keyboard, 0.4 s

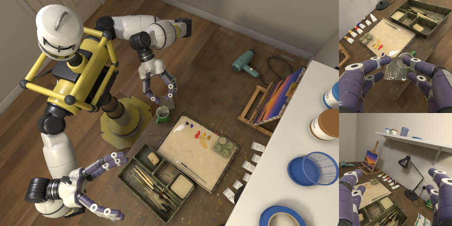R -301 871 28, 100 7 7, 9 -28 -96, 202, tips 29 -117 235, 29 116 235, -29 116 235, -29 -116 235. L -155 1096 519, 27 74 -62, -96 26 -12, 32, tips 29 32 231, 29 -25 229, -29 -52 234, -29 53 234. Camera 2075, -10 93 35, 99 11 0

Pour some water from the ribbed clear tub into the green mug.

L> a2 r1 s2 i2 l2 z3 thumb 0 -2 -1 index 0 1 -1 middle 0 2 -1 ring 0 -1 -1
